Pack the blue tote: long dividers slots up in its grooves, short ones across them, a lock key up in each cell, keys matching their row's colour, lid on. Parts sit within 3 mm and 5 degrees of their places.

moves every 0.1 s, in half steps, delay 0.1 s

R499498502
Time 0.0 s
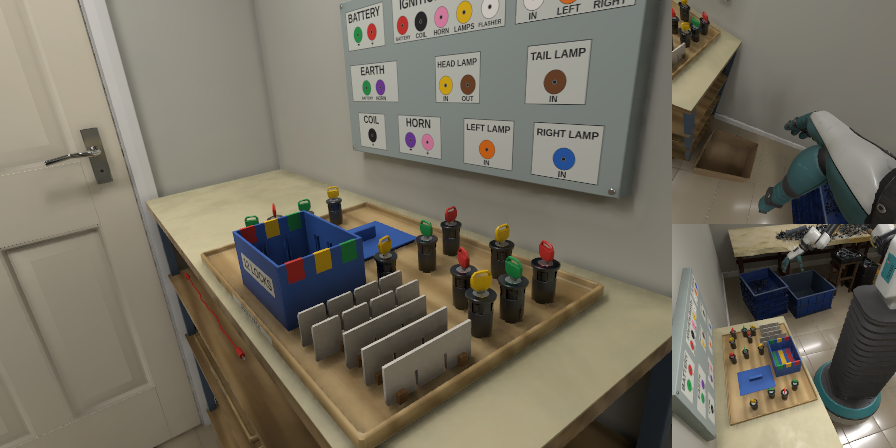C521 R503522242500600500595500532096t515488623i521606624m504606625r487607622l472604602e427439183

hold
Ri501500500r500489501l500498501
R497496503i502500500m501500500r500458494l502476507
Rm502500500r502436467l506446496
Rm502500500r503447447l507438468
Ri501500500r502475452l504460454
hold
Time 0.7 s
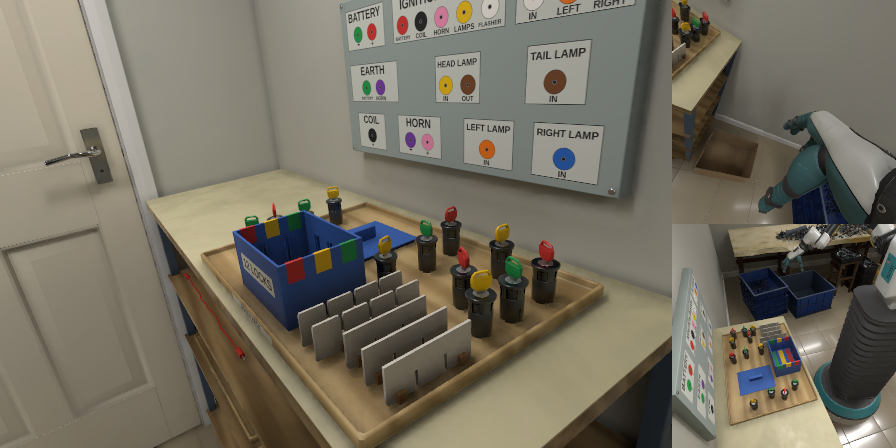C521 R502522242500600500595500532096t515488623i523606624m506606625r490540582l478542588e426439183

Rl501500485
Rr500500498l501500497
Rl501500498 B500503501
B500510503
Rl500500498 B500519507
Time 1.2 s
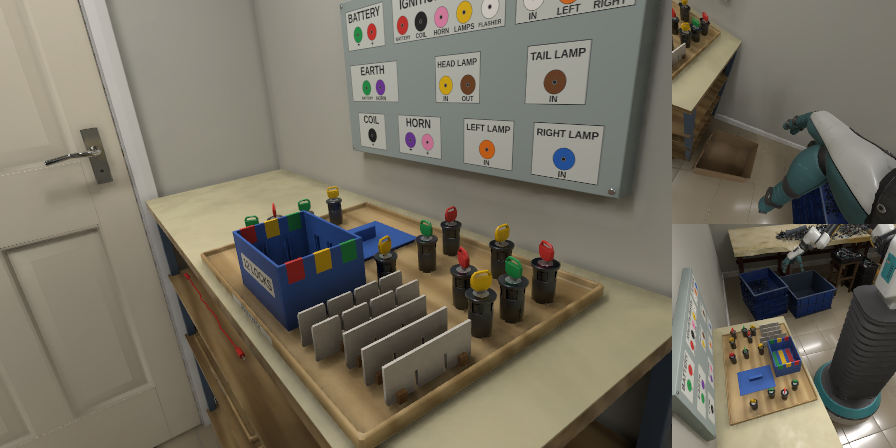C521 R502523243500600500595500532096t515488623i524605624m506606625r490540567l479539562e426439185

Rl500500498 B500530510
B501540513
B501549516
B500555519
B500562521
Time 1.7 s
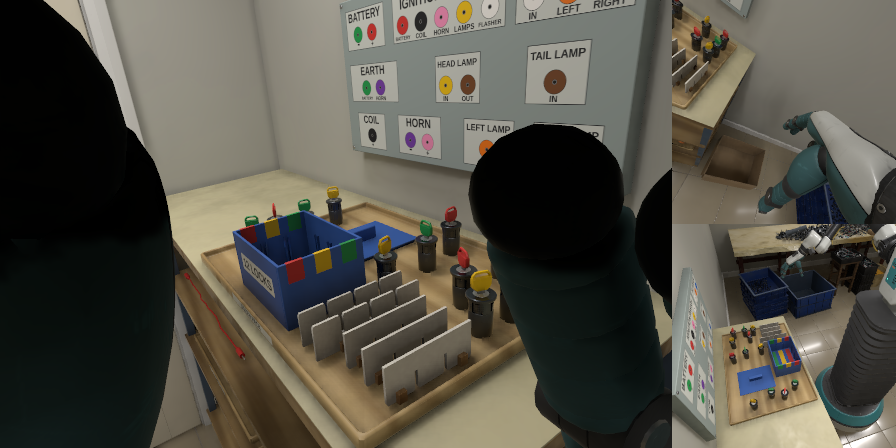C521 R498522267500600500593500536096t515488623i524605624m506606625r490540567l478539560e425438208

B500567523
B500570524
B499573525
B500573524
B500572524
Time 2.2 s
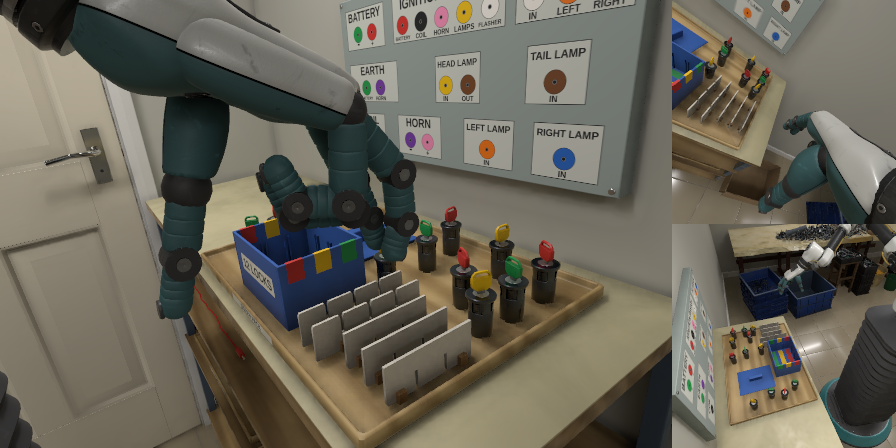C521 R488522311500600500590500544096t515488623i524605624m506606625r490540567l478539560e419438247

B500569524
B500566523
B500561521
B500555518
B500547516
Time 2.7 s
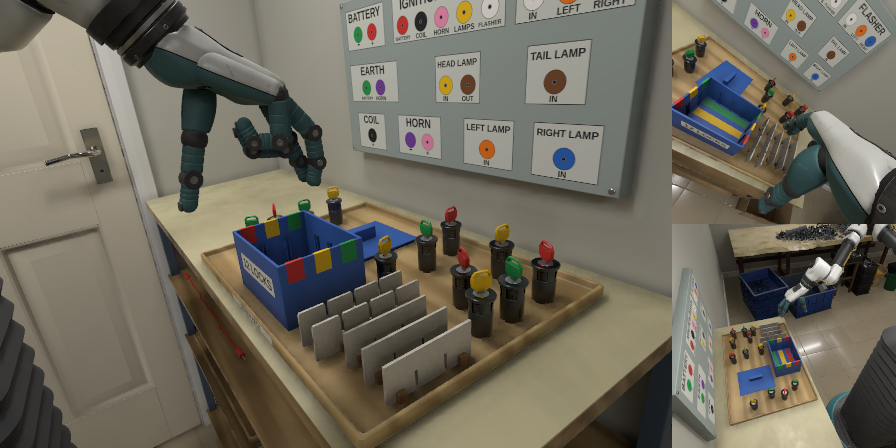C521 R474522353500600500586500551096t515488623i524605624m506606625r490540567l478539560e411439282

B500538513
B500528510
B500518506
B500508503
hold
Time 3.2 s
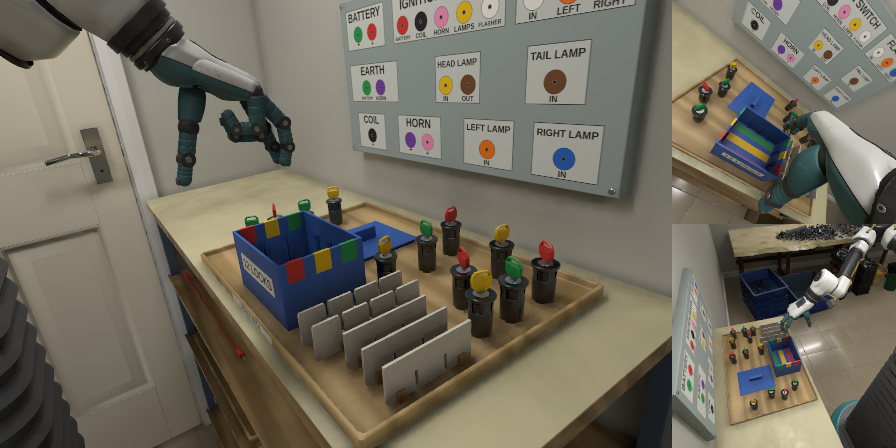C521 R466522372500600500584500554096t515488623i524605624m506606625r490540567l478539560e407439295

hold
hold
hold
hold
hold
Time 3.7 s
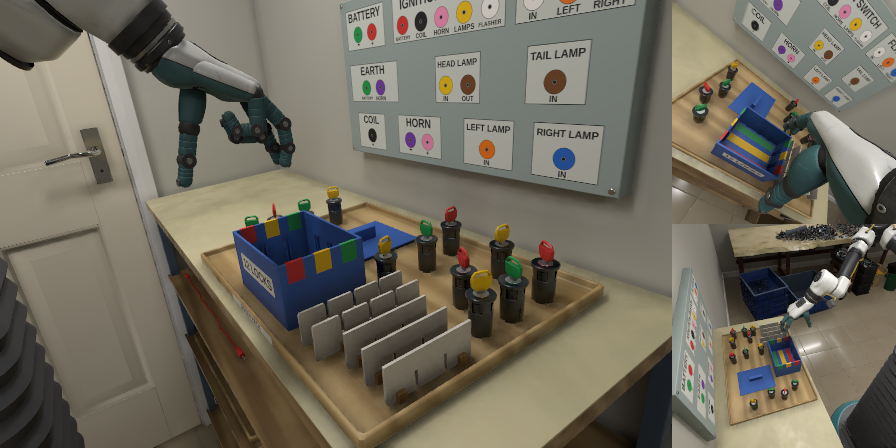C521 R467522371500600500584500554096t515488623i524605624m506606625r490540567l478539560e407439296

hold
hold
hold
R500496500
R504492499501502498500
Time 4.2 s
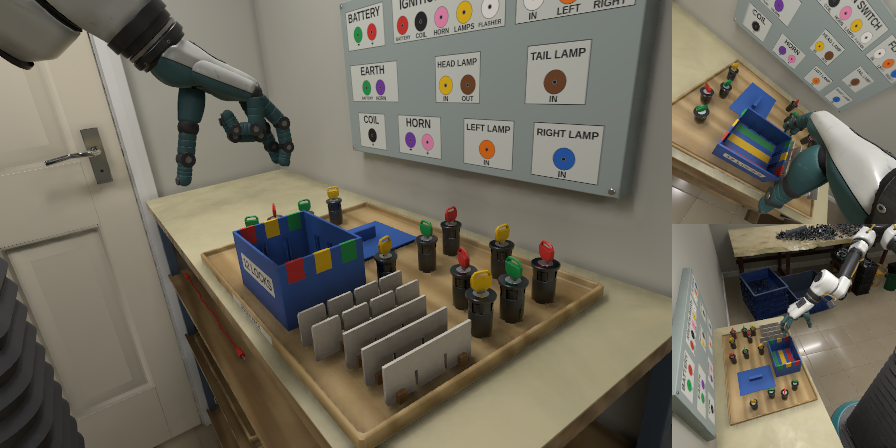C521 R466522371500600500584500554096t515488623i524605624m506606625r490540567l478539560e407439296

R514486494500504494500
R525478486501506490500
R535472479502508486500
R544468471502512484500
R552464463503514482500
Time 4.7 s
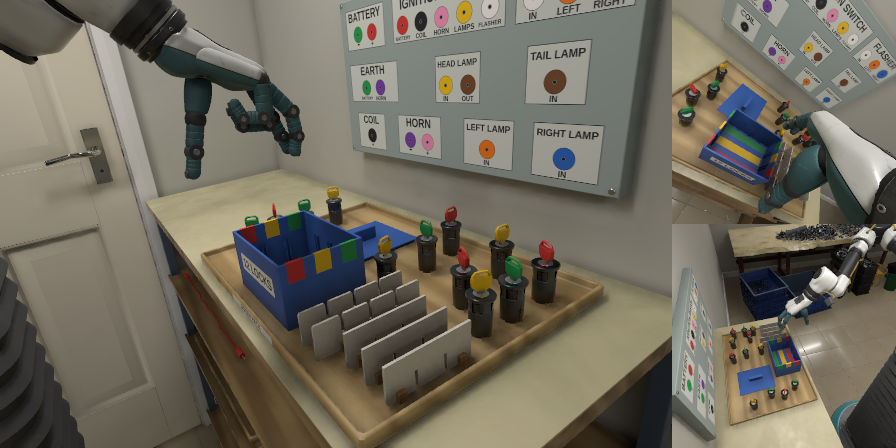C521 R472518368507600501586494550096t515488623i524605624m506606625r490540567l478539560e405443292

R557460454503518480500
R561456446504520478500
R563454437504524478500
R564454428504526478500
R561458422504530478500
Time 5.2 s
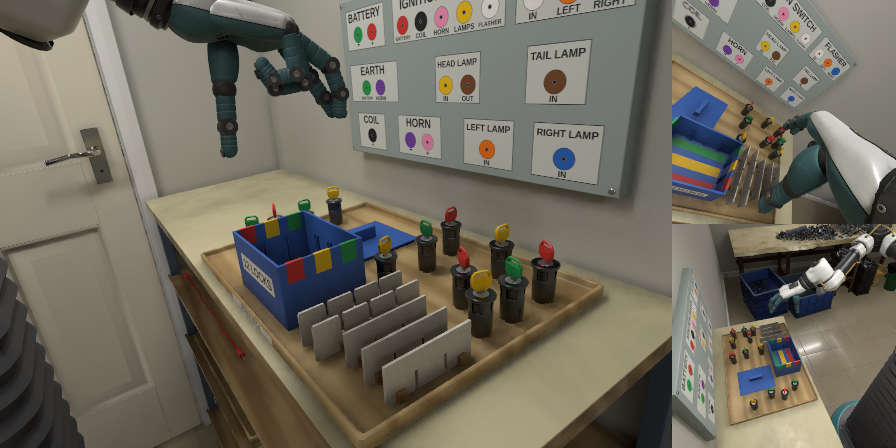C521 R488509355523597501591478535096t515488623i524605624m506606625r490540567l478539560e402455284

R559464415504532478500
R554472409505536481500
R549482406504538485500
R542494410506540487500
R535504412507540491500e500608515
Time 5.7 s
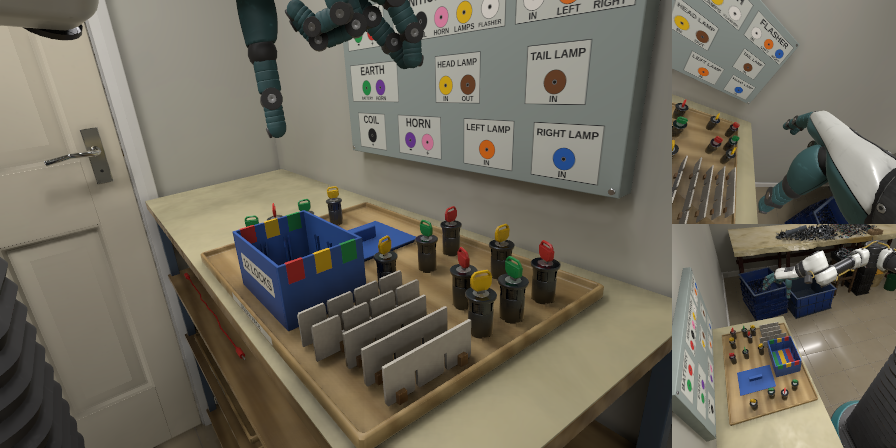C521 R502503333537593497593463508096t515488623i524605624m506606625r490540567l478539560e399477281

R528518423507540496500
R521532433508540500500
R515544448507538504500
R508552463508536508500
R503556480509532513500
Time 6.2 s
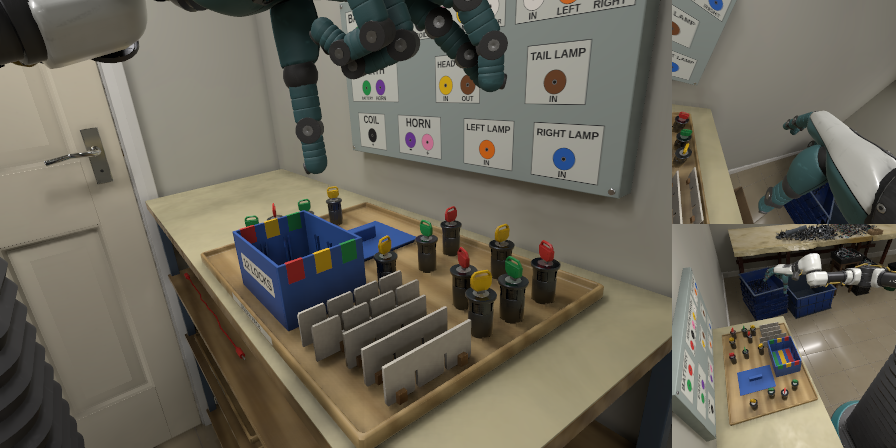C521 R508510317535593491590463476096t515488623i524605624m506606625r490540567l478539560e401502291

R500558500510530515500
R499556518510528515500
R498552537508524515500
R496546551506520514500
R497536562506516514500
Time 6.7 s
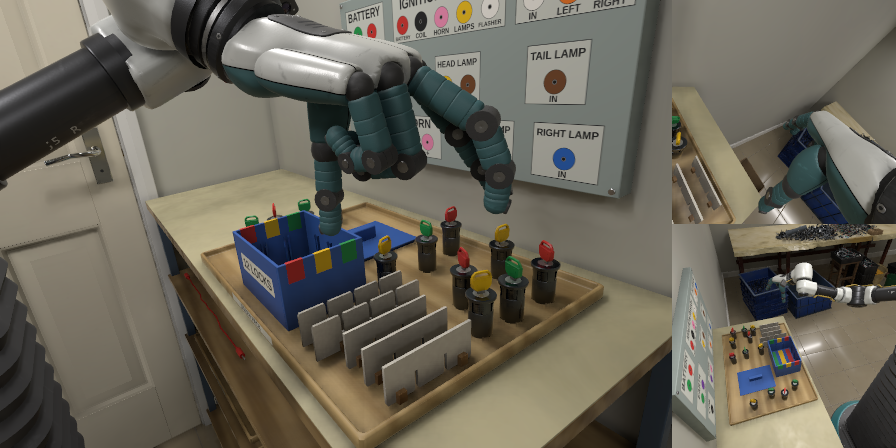C521 R507524319522597493585478453096t515488623i524605624m506606625r490540567l478539560e407518313

R497526570507514512500
R496516576505510512500
R495508578504508509500
R495498578502506509500
R494492573502504507500
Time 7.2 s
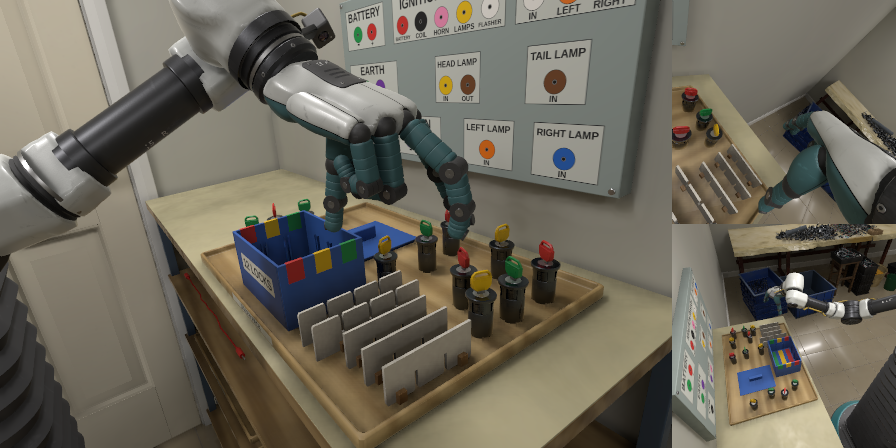C521 R507530337511599496582488444096t515488623i524605624m506606625r490540567l478539560e412521336

R493488569500502506500
R493488562500502506500
R493486554
R493486546501500502500
R493488533501500502500
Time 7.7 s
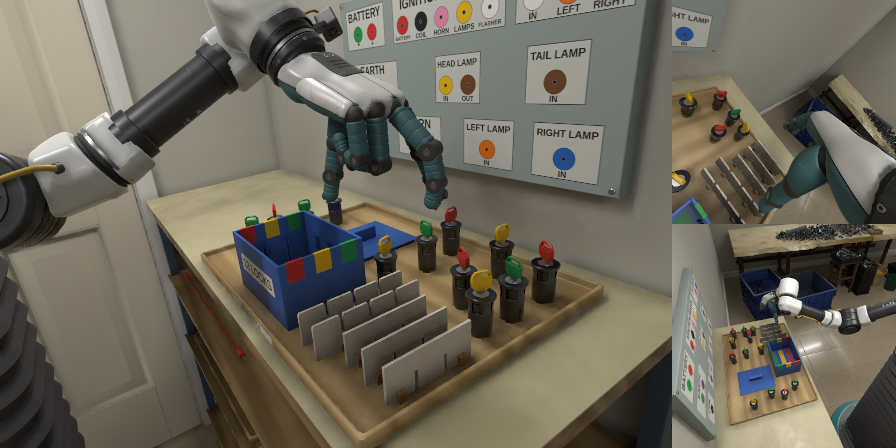C521 R506528352506600496581492442096t515488623i524605624m506606625r490540567l478539560e414519351

R494490523
hold
R496496505
hold
hold
hold
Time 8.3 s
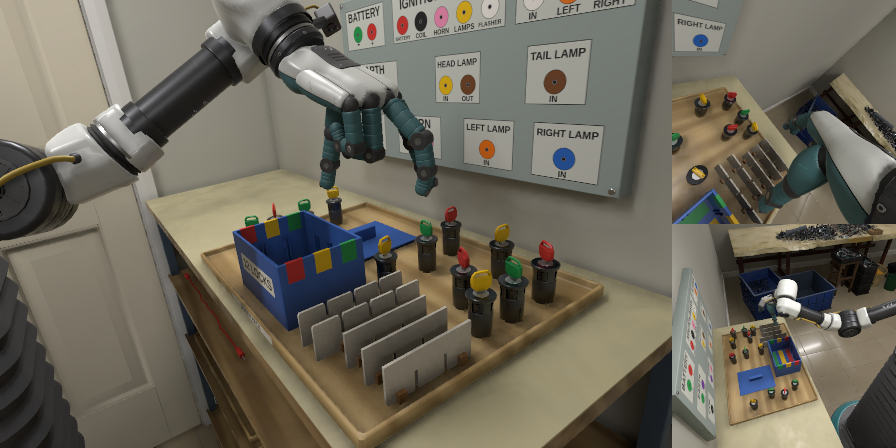C521 R505527356505600497582494442096t515488623i524605624m506606625r490540567l478539560e414519354

hold
hold
R494492500
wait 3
Rt500501500i500499500m500499500
R498500501498504499500t500512501i500485501m500488500
R498506501498510499500i500485501
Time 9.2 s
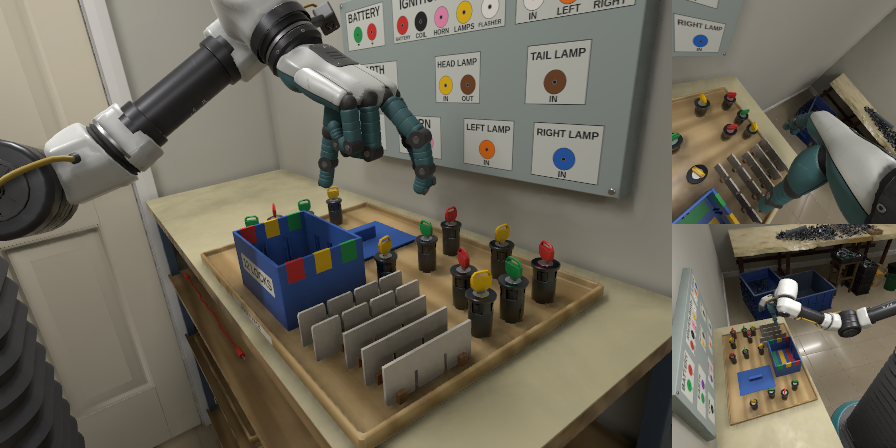C521 R505526356505600496581494442096t515490624i524601625m506604625r490540567l478539560e414519354

R497518503498520499500t500514501i500487500m500488500
R496526501499530498500t500511500i500489500m500488500
R496534501499538498500t500512500i500488500m500488500
R498536501499540498500t500513500i500488500m500488500
R497540503498536499500t500512500i500488500m500488500
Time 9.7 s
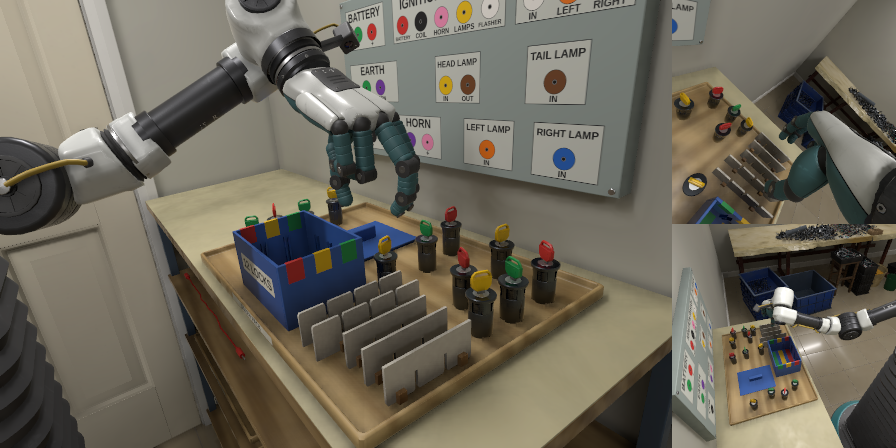C521 R505534356505600494565492424056t515511624i524580625m506583625r490540567l478539560e414518359

R498540501498528499500t500511500i500488500m500488500
R496540499498518499500t500509500i500488500m500488500
R498538499501510498500t500509500i500488500m500488500
R496538501t500510500i500495500m500488500
R498538501t500510500i500495500m500494500
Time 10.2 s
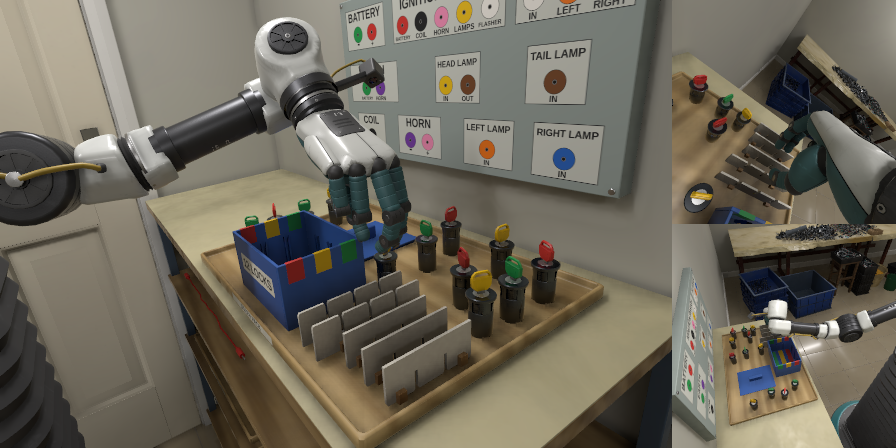C521 R505544356505600493553491415023t515526625i524563626m506565626r490540567l478539560e413518362

R496538501t500504500m500495500
R498532499t500504500
R496522499t500503499i500497499m500496499r500500499l501500499
R498512501t501510497i499495498m500495498r500500497l501500498
R496504501t500501500i500501500m500501500r500501500l501500500
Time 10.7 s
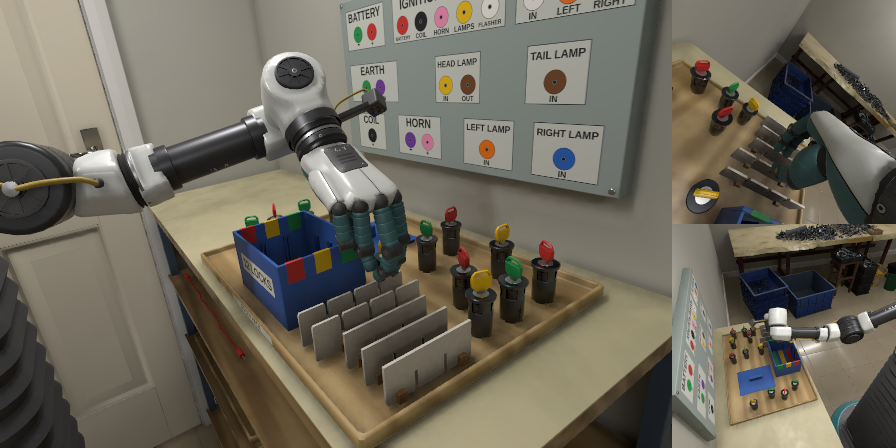C521 R505552356505600493553491416009t515534624i524558625m506558625r490540566l479539559e412520361

Ri500502501
Rm500503501r500500501l500500501
hold
hold
R499508502
R501522502
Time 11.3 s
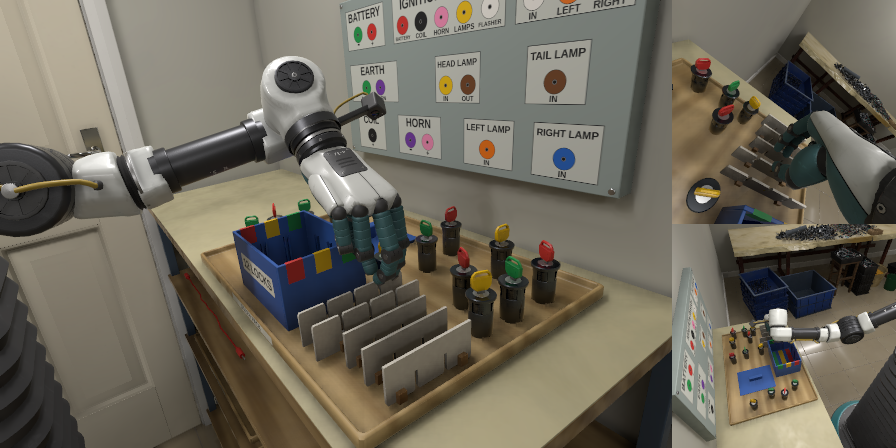C521 R505552356505600493553491416012t515533624i524560626m506560625r490540566l479539560e412520361

R501536504
R499538502498500499500t500505500i500494500m500495500
R498530501
R498518501t500505500i500493500m500495500
R498506501t500505500i500494500m500495500
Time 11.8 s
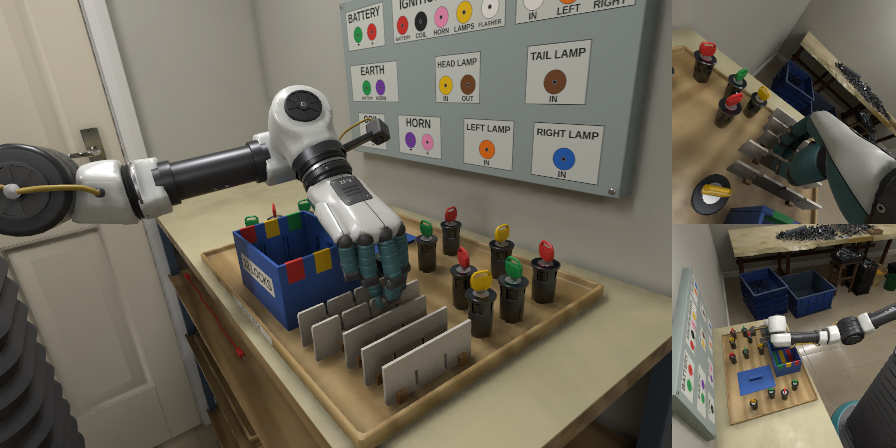C521 R506561356505600492553490416003t515538625i524555626m506556625r490540566l479539560e411520362

Rt500505500m500495500
Rt500504499i499496499m500499499
Rt501512495i498493497m500496497r500501498l500501498
R498496501t502520491i497490495m500493495r500500497l501500497
R498490501t502521491i497489495m499491495l501500497
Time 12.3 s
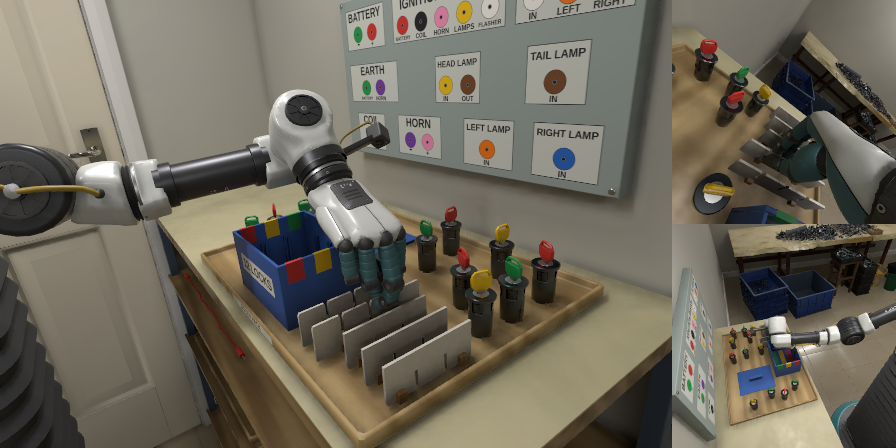C521 R506561356505600492553491416000t515540624i524553626m506554625r490540564l479539558e411520362

R498482501t502521491i497488495m499490495r500500497l501500497
R496468501r500500497
R492438506500492500500t503520492l500500498
R486406515500480500500r500500497l500500498
R475390528499462502500
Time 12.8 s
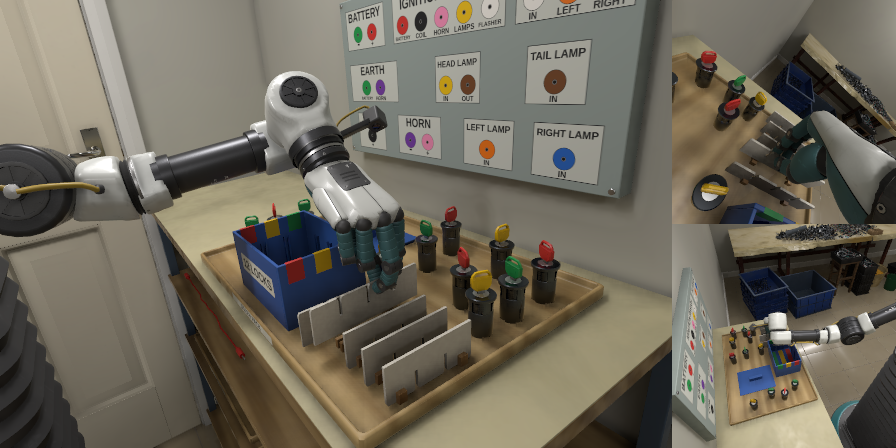C521 R505551357505600492557491418000t515540624i524552626m506553625r490540560l479539555e411521362

R466394540499446504500r500501497l500501498
R458420553499432504500
R453448557499424504500
R452476559499420504500m499491496r500501498l500501498
R453488557499420504500
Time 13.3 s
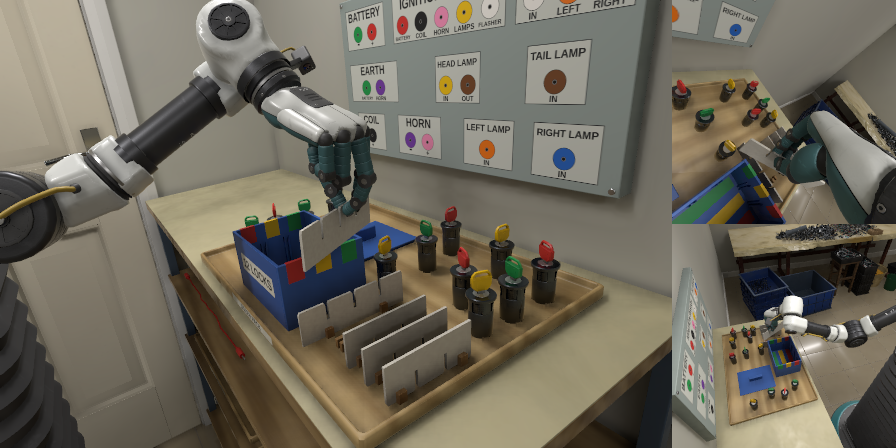C521 R496535369506600494591492460000t515540624i524552626m506553625r490541557l478541552e405528358

R453496557499420504500
R453498557499420502500i497488495r499502499l500501499
R453498557499420502500
R455498558499422502500
R458498553498430501500
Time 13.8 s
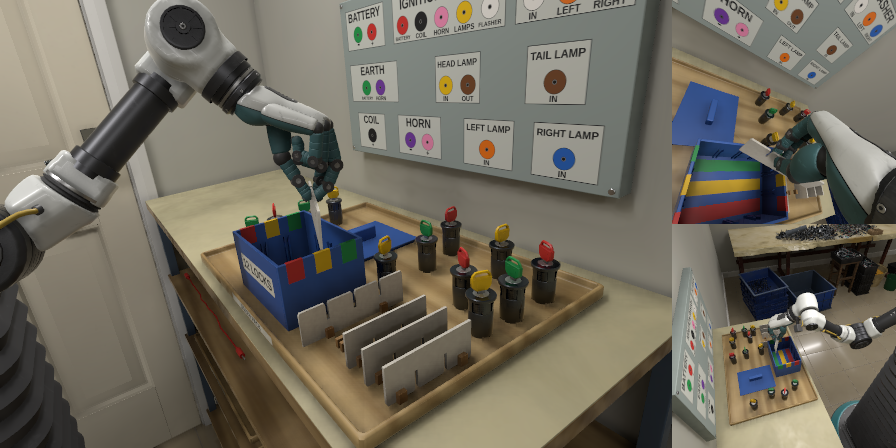C521 R485535383507600497597494524000t515540624i524552626m506553625r490543556l478542551e399534353

R465504544498440501500
R475510528499460502500
R485514517501476502500
hold
hold
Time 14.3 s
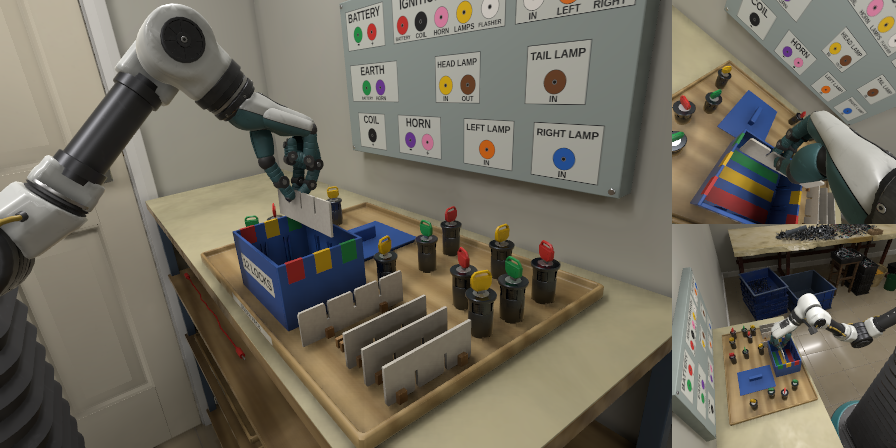C521 R480537389506600499584495553000t515540624i524552626m506553625r490543556l478542551e398535350

hold
R498498501501500498500
R496500501502502492500
R493504502504504487500
R493504502503504488500
R493506502
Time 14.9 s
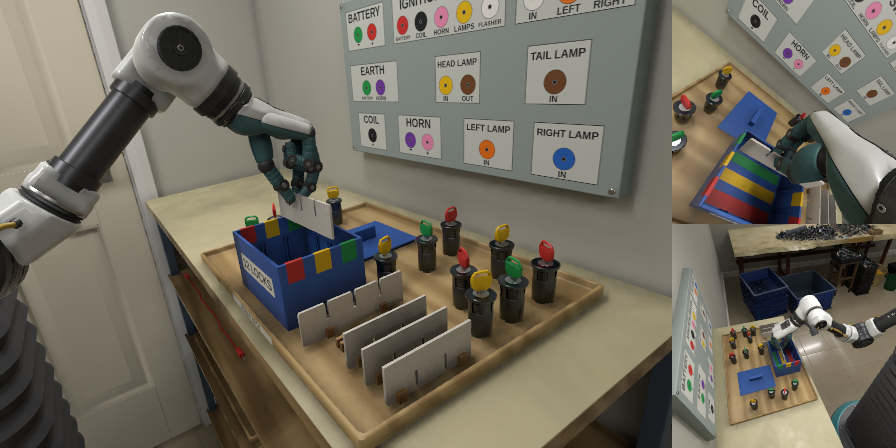C521 R480538390512599500585490552000t515540624i524552626m506553625r490543556l478542551e394538349

R495504503
R495506505
R496504505
R498504501
R498506499504500501500
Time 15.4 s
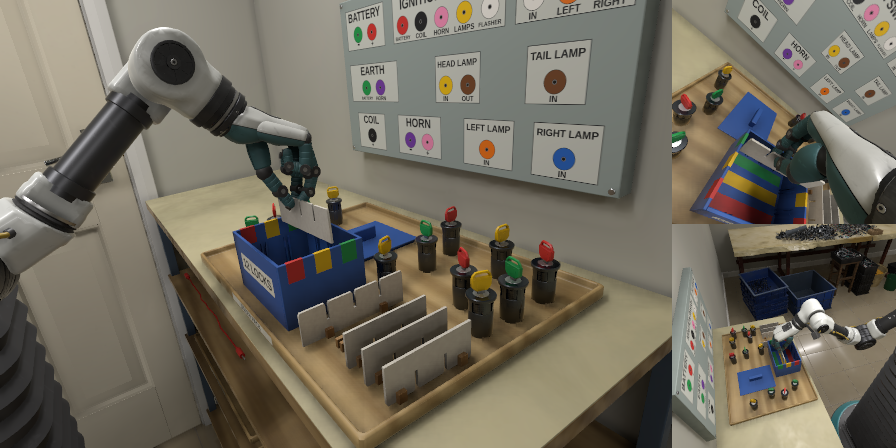C521 R479540390513599500585489551000t515540624i524552626m506553625r490543556l478542551e393538350

R499508498505500504500
R499508498507500504500
R499508498
R498510499
R498510499
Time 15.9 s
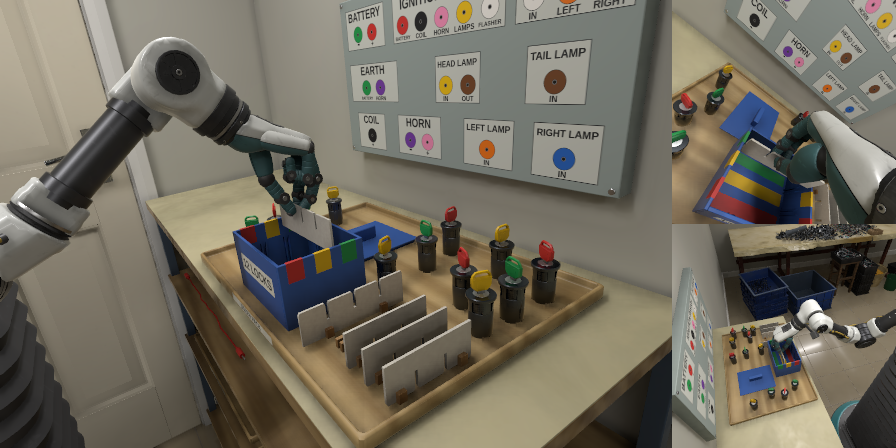C521 R480543390511599504585489551000t515540624i524552626m506553625r490543556l478542551e393539346

R498510501
R498510501
hold
hold
hold
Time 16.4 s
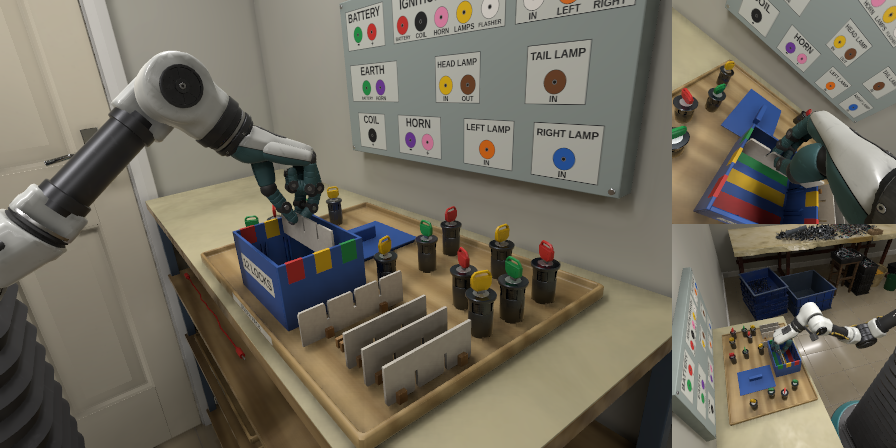C521 R480546390511599504585489551000t515540624i524552626m506553625r490543556l478542551e392539346

hold
R496500501
R496506501
R496510499
R498510501
R498508501501500498500
R496508501501500496500
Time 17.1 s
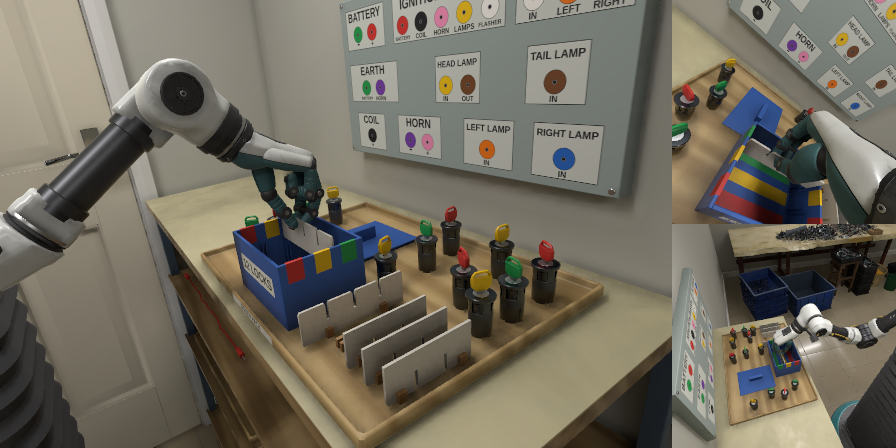C521 R480548390511599504585489551000t515540624i524552626m506553625r490543556l478542551e390540346

R496510499504500495500
R496510499505500491500
R496510499507500491500
R494508500507500490500
R496508501507500490500
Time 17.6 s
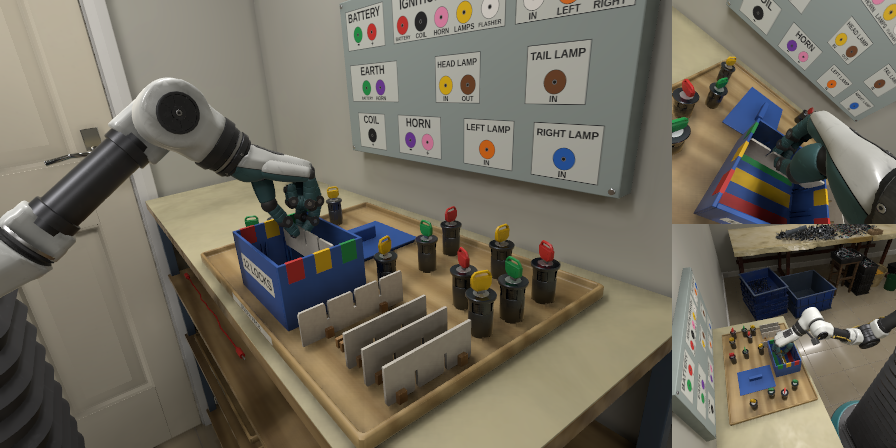C521 R480551389516598508585482550000t515540624i524552626m506553625r490543556l478542551e386542342

R496510501505500489500
R496512501505500491500
R496510501505500491500
R496510499505500491500
R498510499505500491500t504520492
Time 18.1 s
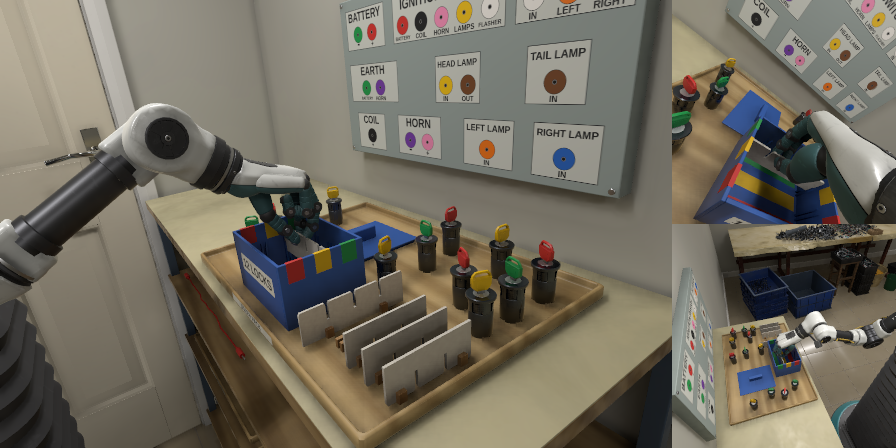C521 R479554389524596512583473549000t515540624i524552626m506553625r490543556l478542551e382544339

R498512501507500490500
R496512501507500491500
R496510501504500493500
R498510501502500494500
R498512501501500496500
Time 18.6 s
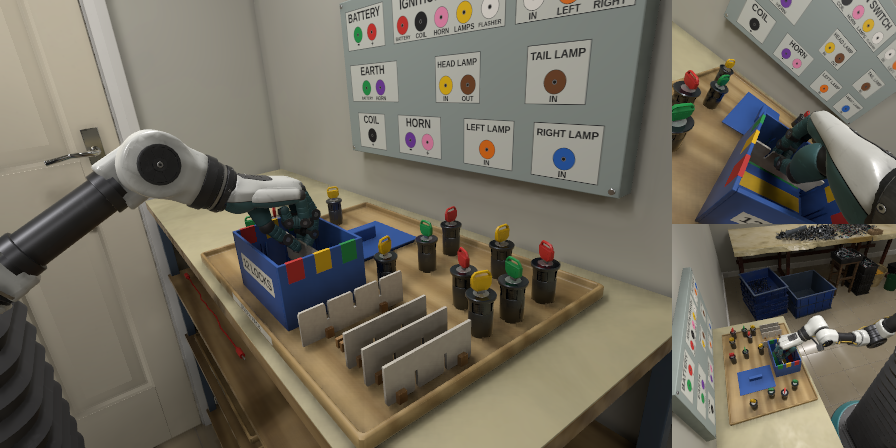C521 R479556389530594516581466548000t515541624i524553626m506554626r490543556l478542551e378546337

R498512501
R498512501
R498512501t504517493i497489495m500491495
R498508501t501507498i499495498m500496498
Rt500499500i500501500m500501500
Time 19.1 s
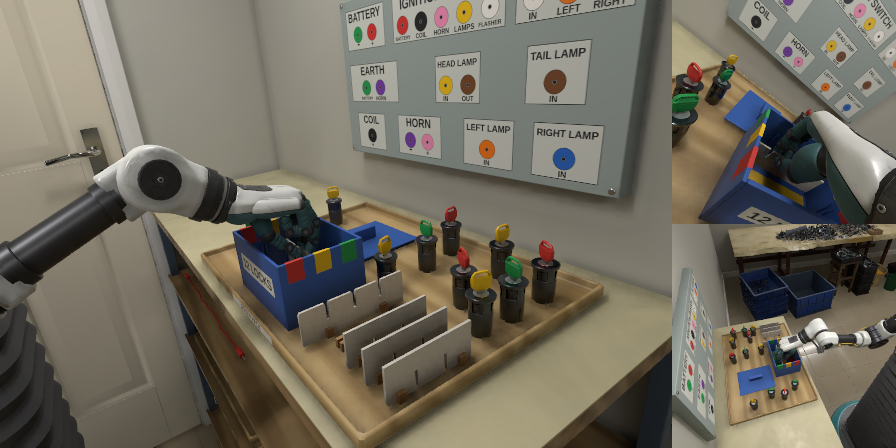C521 R479560389531594516580465548000t515541624i524553626m507554626r490543556l478542551e376546337

Rt500497500i500503500m499503500
Rt500495500i500504500m499504500
hold
Rt500498500i500503500
Rr500499502l500499501
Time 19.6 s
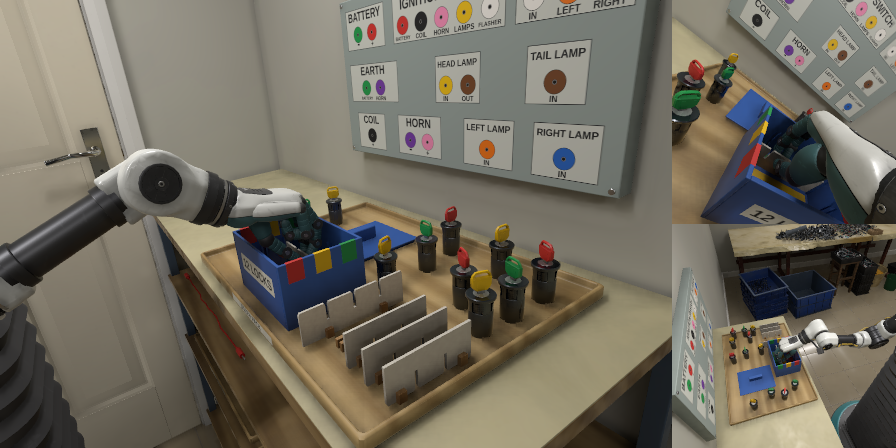C521 R479560389531594516580465548007t515536624i524557626m506558626r490543556l478542551e376546337

Rm501500499r500498506l501498505
Rr500498505l501497505
Ri500500499r501498504l501498506
Rr500499505l500500503
Rl500501503
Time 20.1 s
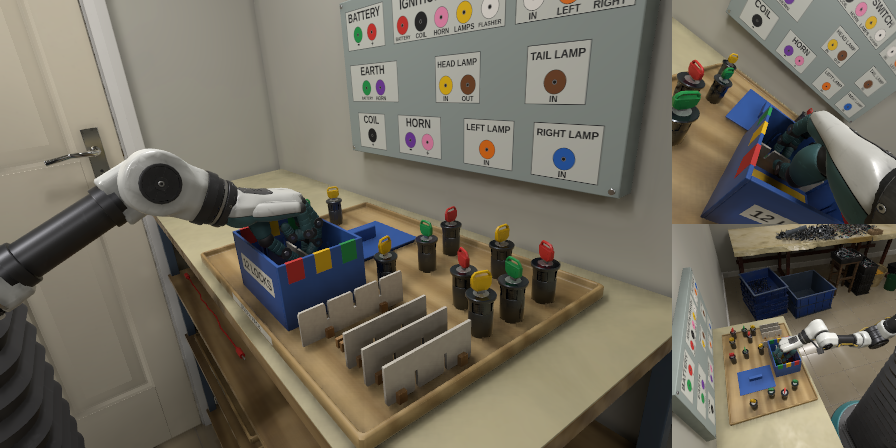C521 R479560389531594516580465548008t515536624i524558625m506558625r490540561l478539557e376546337

Rr500501503l500500502
Rr500500502
Rt500499500r500500501
R499498502l501500501
hold
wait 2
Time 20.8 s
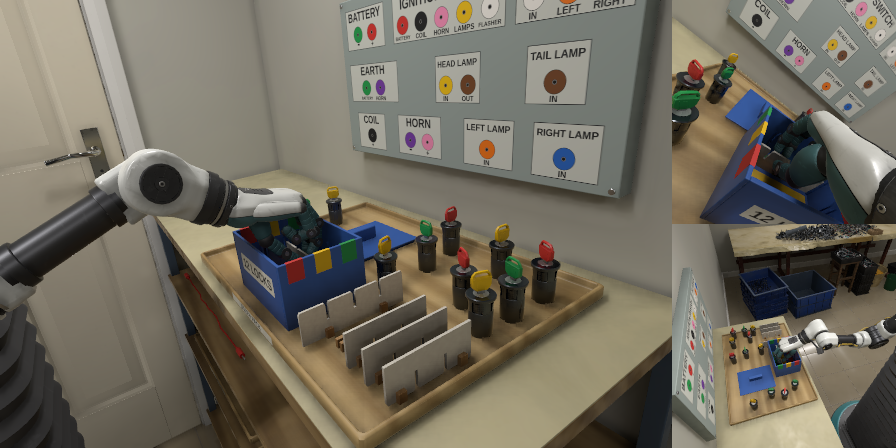C521 R479560389531594516580465548009t515535624i524559625m507558625r490540566l479539560e376546337

R498484501
R498466501
R499438502
R500420500500502500500t500498500i500502500m500502500
R503418497499508502500
R507432491498516506500
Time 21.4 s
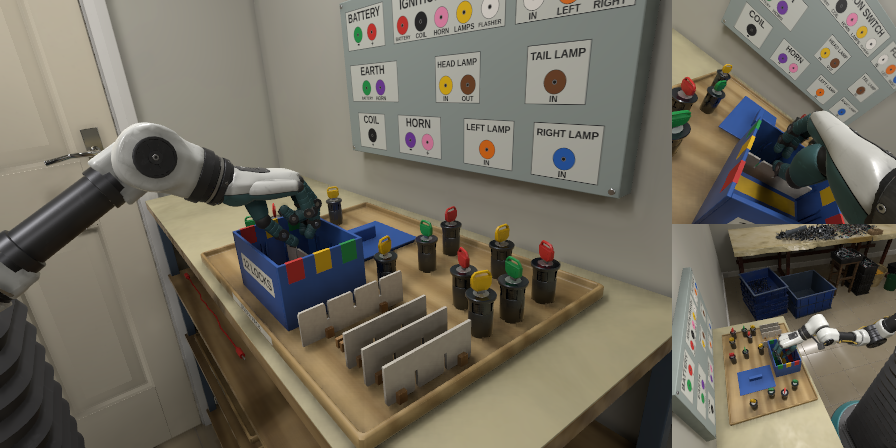C521 R480549389532593516581464547010t515534624i524559625m507559625r490540566l479539560e381544337

R514458485495532511500
R523480477494548515500
R529494469495562519500
R533496464496570522500
R536496460497572524500
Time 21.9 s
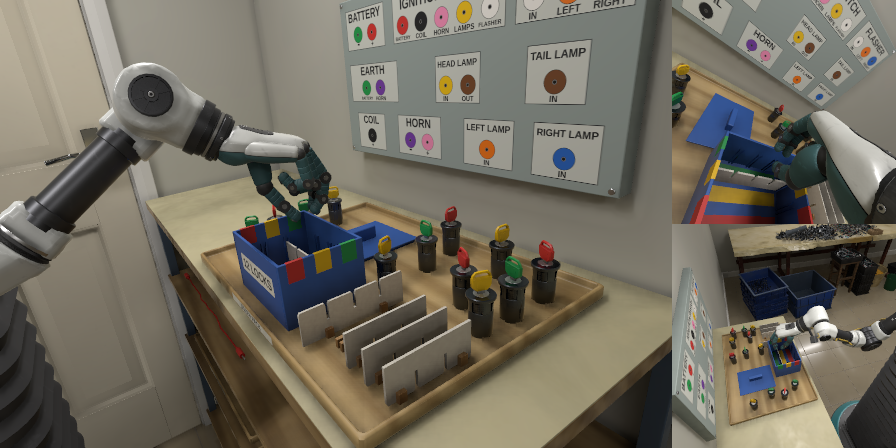C521 R484542384524597504595476517013t515533624i524561625m507560625r490540566l479539560e388541350

R538496461499572525500
R537496458504572524500
R537496458506572522500
R535496456509572521500
R535496456511570520500
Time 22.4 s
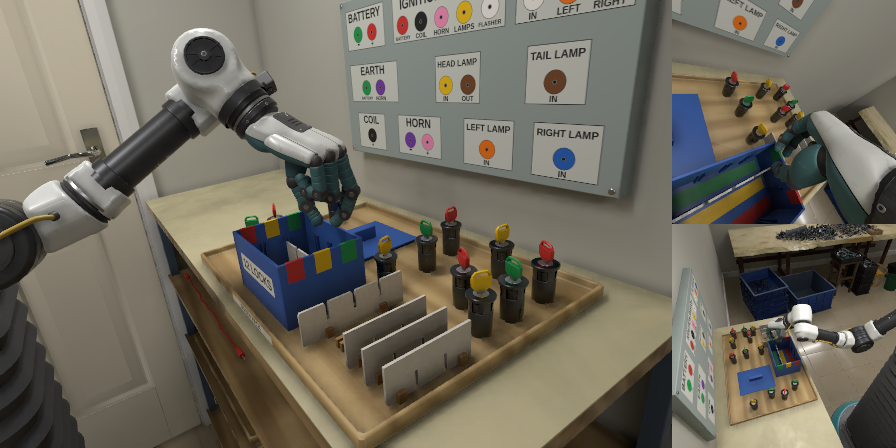C521 R493542374504600498591496460013t515533624i524561625m507560625r490540566l479539560e403530360

R533496455514570518500
R531500457514566516500
R523512463511556511500
R515528475510540507500
R508542486505522504500
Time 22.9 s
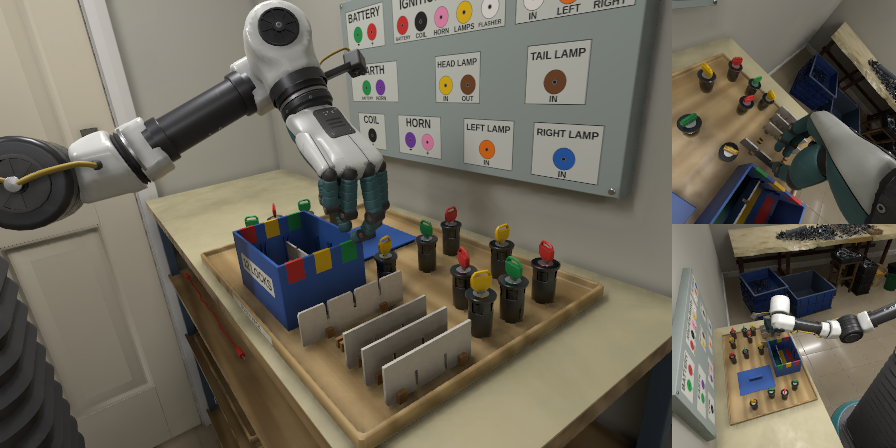C521 R500544364492599510558513420013t515533624i524561625m507560625r490540566l479539560e414517362

R502546494504510501500
R498540499500502500500
R496528501
hold
R498502501
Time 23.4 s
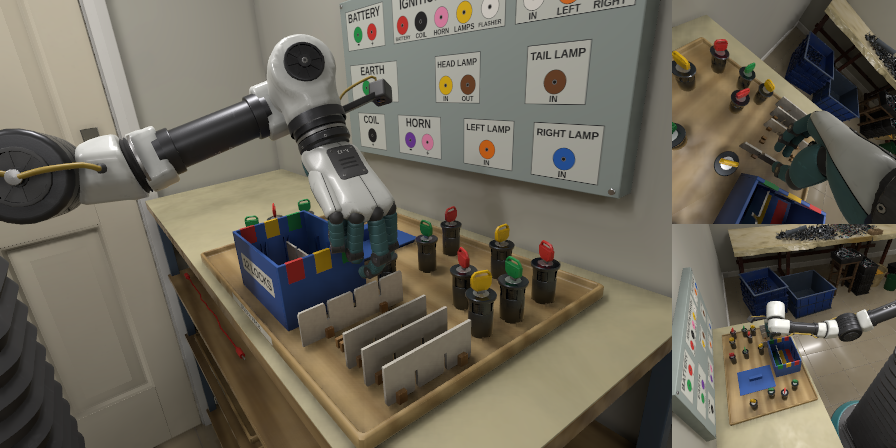C521 R501554363491599513552515416013t515533624i524561625m507560625r490540566l479539560e414518361

hold
R498496501
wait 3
R496494501
hold
hold
